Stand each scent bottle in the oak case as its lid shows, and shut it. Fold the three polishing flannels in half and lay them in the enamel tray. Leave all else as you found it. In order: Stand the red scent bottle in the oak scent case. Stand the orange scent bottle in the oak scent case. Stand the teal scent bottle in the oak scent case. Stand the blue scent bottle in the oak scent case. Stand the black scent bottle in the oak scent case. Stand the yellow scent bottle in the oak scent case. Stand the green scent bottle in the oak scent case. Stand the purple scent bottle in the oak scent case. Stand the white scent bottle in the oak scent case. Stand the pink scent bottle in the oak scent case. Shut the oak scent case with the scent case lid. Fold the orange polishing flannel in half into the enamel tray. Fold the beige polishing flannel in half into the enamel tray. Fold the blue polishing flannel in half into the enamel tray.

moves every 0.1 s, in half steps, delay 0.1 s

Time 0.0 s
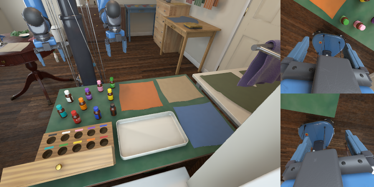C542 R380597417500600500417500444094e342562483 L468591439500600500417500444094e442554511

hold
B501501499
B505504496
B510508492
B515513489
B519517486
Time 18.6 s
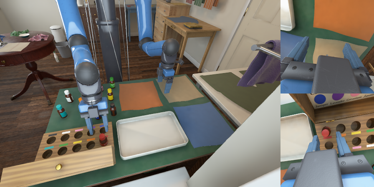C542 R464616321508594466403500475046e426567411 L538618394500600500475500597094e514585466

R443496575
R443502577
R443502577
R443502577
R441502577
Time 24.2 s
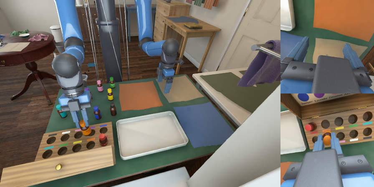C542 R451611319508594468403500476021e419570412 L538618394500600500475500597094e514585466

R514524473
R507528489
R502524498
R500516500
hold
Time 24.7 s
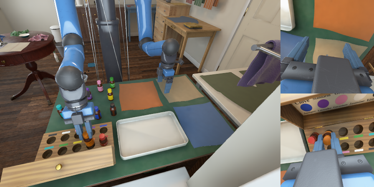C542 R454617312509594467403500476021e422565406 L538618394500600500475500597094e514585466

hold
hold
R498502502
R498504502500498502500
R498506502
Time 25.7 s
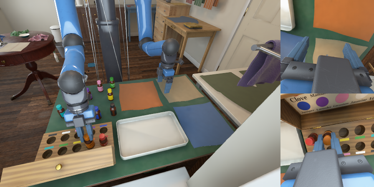C542 R454621312508594467403500475021e422565407 L538618394500600500475500597094e514585466

R500510500
R500510500
R500508500
R500508500
R500510500
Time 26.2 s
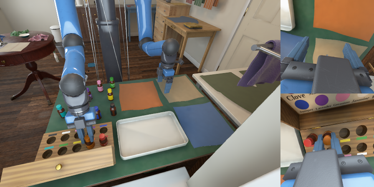C542 R454624312508594467403500475021e422565407 L538618394500600500475500597094e514585466

R500508502
R500508502
R500510500
R500506500
hold
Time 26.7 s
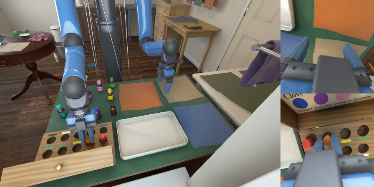C542 R454626312508594467403500475021e422565407 L538618394500600500475500597094e514585466

hold
R500500498 L500502498
hold
hold
hold
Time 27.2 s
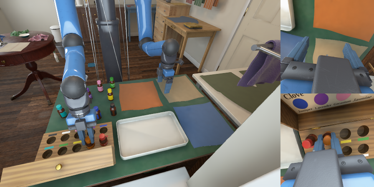C542 R454626312508594467403500475021e422565407 L538619394500600500475500597094e514585466

R500502500498500500525
hold
R500502500500500500500
hold
hold
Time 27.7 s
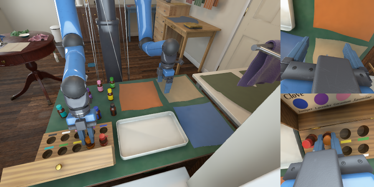C542 R454626312508594466403500475028e422565407 L538618394500600500475500597094e514585466

R500498500
hold
hold
hold
hold
R500494500
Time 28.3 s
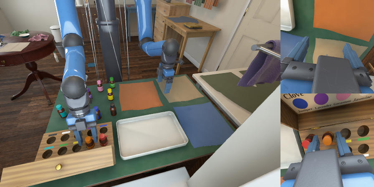C542 R454626312508594466403500475046e422565407 L538618394500600500475500597094e514585466

R498484502
R498466504
R493454509502500500500
R471460528
R446474545
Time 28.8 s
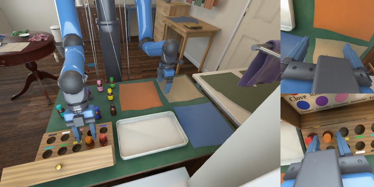C542 R453619313508594467403500475046e421566408 L538619394500600500475500597094e514585466

R433488558
R428496562
R428500562
R430502562
R430502562
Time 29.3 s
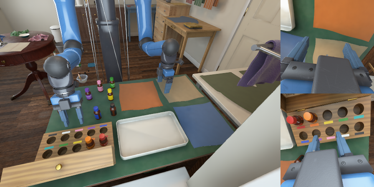C542 R436616328509594467403500475046e411578423 L538618394500600500475500597094e514585466

R428502562
R428502562
R428502564
R430502562
R432504560
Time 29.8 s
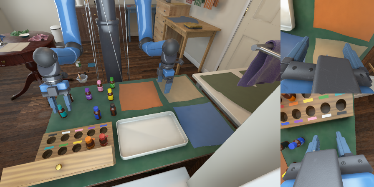C542 R417616345509594467403500475046e403586440 L538619394500600500475500597094e514585466

R445512549
R461522535
R478526518
R493522505
R498514500
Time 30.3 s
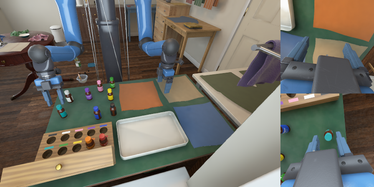C542 R404620356509594467403500475046e400589452 L538618394500600500475500597094e514585466

R500504500
hold
hold
R500512498
R500526496
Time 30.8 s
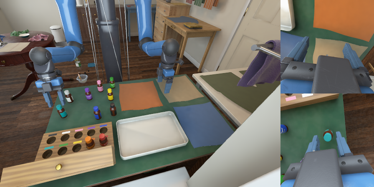C542 R404622356508594467403500475046e400589452 L538618394500600500475500597094e514585466

R502526498
R502520498
R500514500
R500508500
R500504500
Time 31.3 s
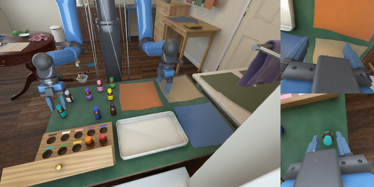C542 R404628356508594467403500475046e400589453 L538619394500600500475500597094e514585466

hold
hold
R500498500500500500460
R500498500500500500460
R500498500500500500460
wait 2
R500500500500500500463
